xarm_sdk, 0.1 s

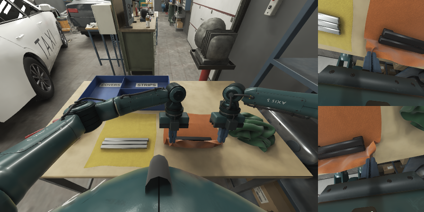R 359 -267 78, -37 0 -93, 0 -100 0, 2. L 356 -56 81, -35 0 -94, 0 -100 0, 2. Base. Head 0 45. Camera 111 0 528, 71 0 -71, 0 -100 0
right.set_servo_cartesian([358.9, -267.4, 78.0, -179.9, 21.4, -0.1])
right.set_gripper_position(17)
left.set_servo_cartesian([356.1, -56.4, 80.7, -179.8, 20.7, 0.1])
left.set_gripper_position(18)
base.move(0.0, 0.0, 0.0)
head.move(0.0, 45.0)

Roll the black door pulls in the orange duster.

right.set_servo_cartesian([375.5, -267.1, 73.5, -180.0, 24.9, -0.1])
right.set_gripper_position(40)
left.set_servo_cartesian([372.4, -56.5, 77.4, -179.8, 24.2, -0.1])
left.set_gripper_position(39)
